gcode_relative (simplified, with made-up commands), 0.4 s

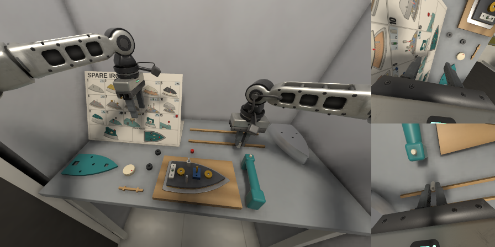R 481 -175 57, 0 0 -100, 1 100 0, 13. L 501 217 172, 0 0 -100, -100 0 0, 58. Base. Camera 126 8 412, 79 7 -61, 9 -100 0

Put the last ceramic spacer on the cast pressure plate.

T1 G91 G1 X-45.0 Y52.6 Z26.5 A0.0 B0.0 C0.0 S9.4
